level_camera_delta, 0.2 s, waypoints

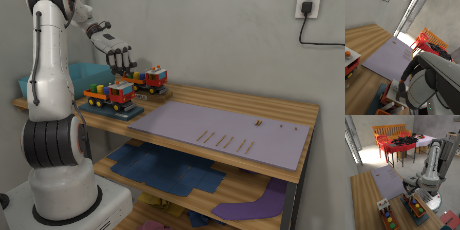R -204 304 1098, 14 99 -3, 82 -13 -55, 0, tips 25 51 154, 26 80 157, 9 64 90, -14 60 80, -31 59 72. Base. Camera 465, -1 40 92, 100 3 0

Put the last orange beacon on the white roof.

R493512505500500501500t501504499i501495498m500499500r500500500l500500500 B500500500
